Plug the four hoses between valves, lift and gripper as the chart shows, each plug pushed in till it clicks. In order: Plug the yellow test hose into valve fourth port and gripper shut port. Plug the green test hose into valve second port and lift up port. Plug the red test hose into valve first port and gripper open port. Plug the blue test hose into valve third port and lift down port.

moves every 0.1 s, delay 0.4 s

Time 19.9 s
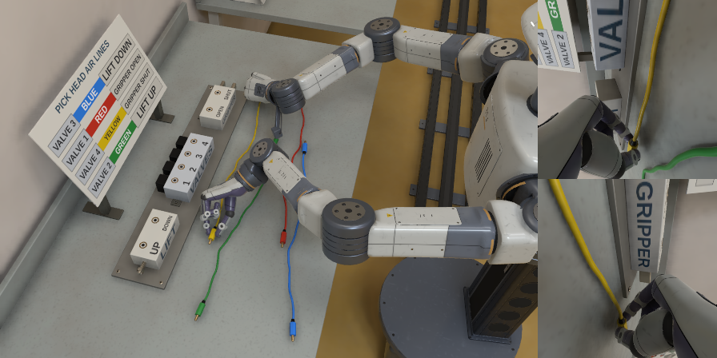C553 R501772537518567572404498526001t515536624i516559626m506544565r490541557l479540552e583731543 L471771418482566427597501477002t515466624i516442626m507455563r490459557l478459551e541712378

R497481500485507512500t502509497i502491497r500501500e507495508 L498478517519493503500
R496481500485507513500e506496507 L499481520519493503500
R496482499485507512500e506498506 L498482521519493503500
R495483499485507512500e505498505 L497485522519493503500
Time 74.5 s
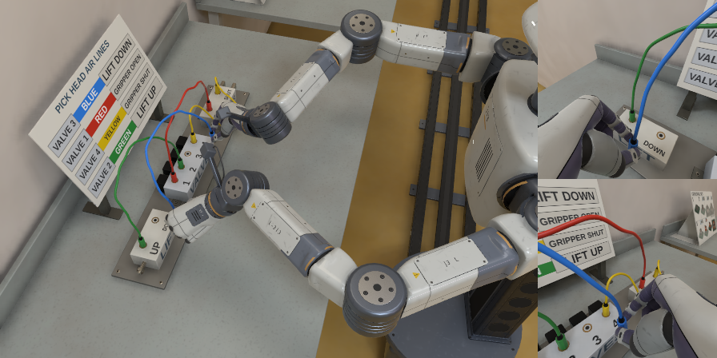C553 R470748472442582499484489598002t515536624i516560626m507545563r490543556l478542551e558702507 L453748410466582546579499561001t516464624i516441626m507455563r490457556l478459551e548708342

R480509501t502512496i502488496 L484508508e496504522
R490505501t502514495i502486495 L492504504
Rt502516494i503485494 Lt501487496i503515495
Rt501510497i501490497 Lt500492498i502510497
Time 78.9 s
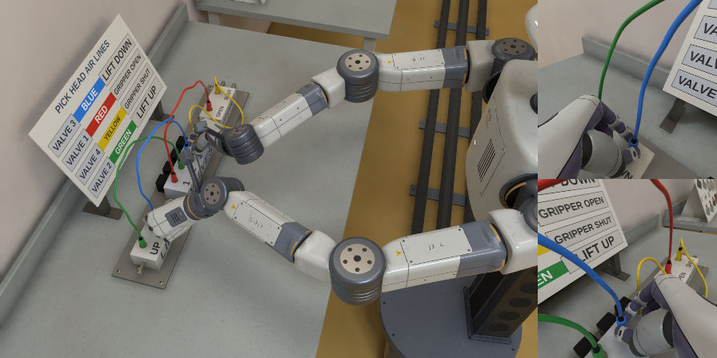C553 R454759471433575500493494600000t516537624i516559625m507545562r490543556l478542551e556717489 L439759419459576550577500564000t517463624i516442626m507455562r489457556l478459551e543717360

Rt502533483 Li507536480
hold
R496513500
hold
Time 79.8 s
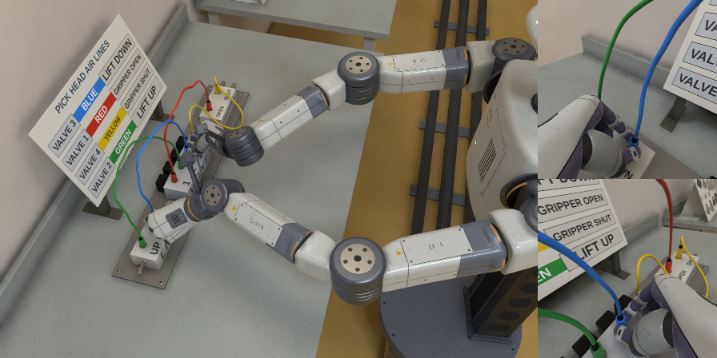C553 R454761471433574500493493600000t518537624i517559625m507545562r490543556l478542551e557718488 L439760419459576550577500564000t517463624i515441626m507455562r489457556l478459551e543718360

R513497500t497490500i499508500m500499505r500497503l501498503 L509497489t499510500i500491499m500501505r500503503l501501503
R524493500t497493500i499504500m500498508r500497504l501498506 L516493480t498506500i499495499m500503506r500502507l501502506
R534490501t498498500m500499508r500499506l500500504 L522491474m500501508
R540486501i500499500m500500503r500500505l500500502 L528486470i500501500m499500506e514491455
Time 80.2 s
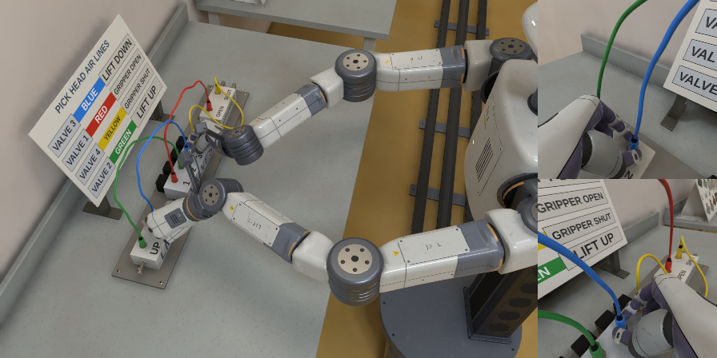C553 R455761471434575500493494600007t518532624i516563625m507545563r490543556l478542551e557717491 L439761418460577549577499563007t517468624i516437626m507455563r490457556l478459551e543717359

R545482502m500500502r500500504l500500502e507488538 L533481468r500500502l501500502e519487451
R548477503500500500500m499500502 L537477470500500501500m500500502r500500502e521487453
R548475505r500500502l500500502 L540476473m500500502r500500502l500500502e524488455
R545477506500501500500m500500502 L540477478l500500502e523490462
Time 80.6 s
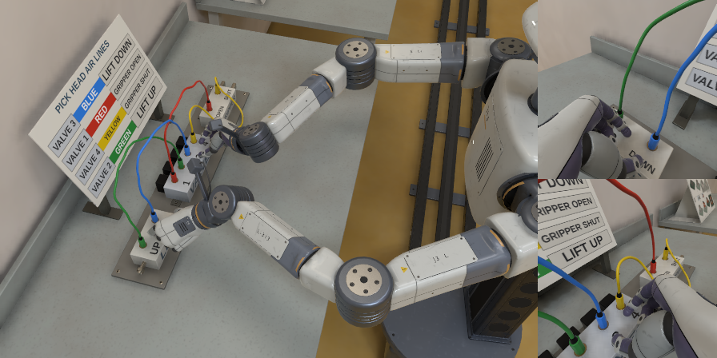C553 R465758471434575500493494600015t516526624i515568625m507543571r490540562l478540556e557716500 L446758411460577549577499564015t515474624i515431625m507457571r490459563l478461556e545716349

R539482506e505493515 L537481482r500500501e521491468
R532485504500500500500l501499501 L530486487500501500500e519493474
R525490504501500500500m500501501 L523491490e515496481
R516492503 L516493494500500500500e510497488
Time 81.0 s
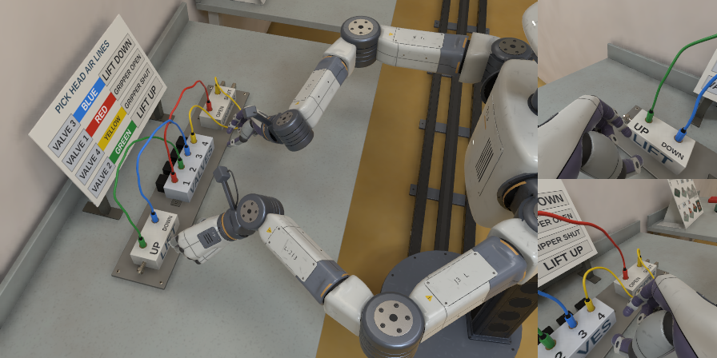C553 R483749473434575500493494600014t515526624i515568625m506543573r490540566l478540558e561711514 L461749399459577549577501564015t515474624i515432625m506457574r490459565l478461559e553711331

R508497501500500500500 L508497498e505499494
Le500499500
hold
hold
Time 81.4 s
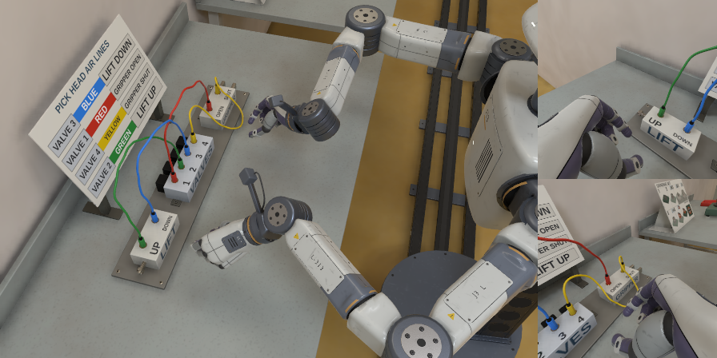C553 R496743474433574500493493600015t515526624i515567625m506543574r490540566l479539560e564709522 L472743394458576549577501564015t515474624i515432625m506457574r490459566l478461560e561708320

hold
hold
hold
hold
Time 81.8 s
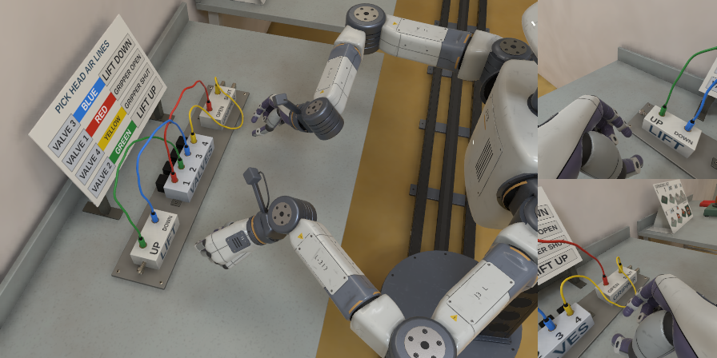C553 R497743475433574500493493600015t515526624i515567625m506544575r490540566l479539560e564708523 L473743393458576549577501564015t515474624i515432625m506457574r490459566l478461560e562707319

hold
hold
hold
hold
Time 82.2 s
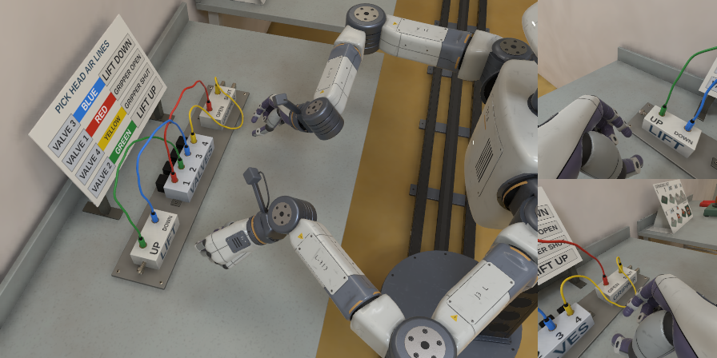C553 R497743474433574500493493600015t515526624i515567625m506544575r490540566l479539560e564708523 L473743393458576549577501564015t515474624i515432625m506457574r490459566l478461560e562707319

hold
hold
hold
hold
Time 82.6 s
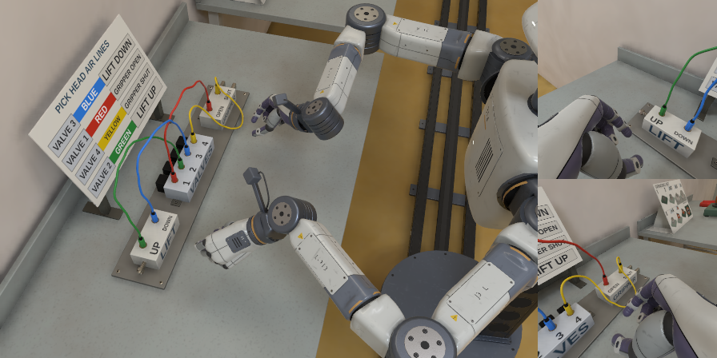C553 R497743474433574500493493600015t515526624i515567625m506544575r490540566l479539560e564708523 L473743393458576549577501564015t515474624i515432625m506457574r490459566l478461560e562707319

done
